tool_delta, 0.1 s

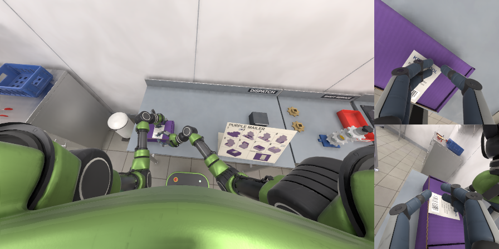R -192 809 299, -92 28 27, 6 -58 82, 18, tips 0 -18 145, 12 16 146, -12 17 147. L -195 860 429, 2 98 18, 89 -9 45, 14, tips 0 16 146, 12 -15 146, -12 -15 147. Base. Camera 962, 0 90 44, 100 0 0

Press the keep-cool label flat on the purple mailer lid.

R500500500500500500501t500500500i500500500m500500500 L497498505500500501499t500500500i500500500m500500500 B500500500
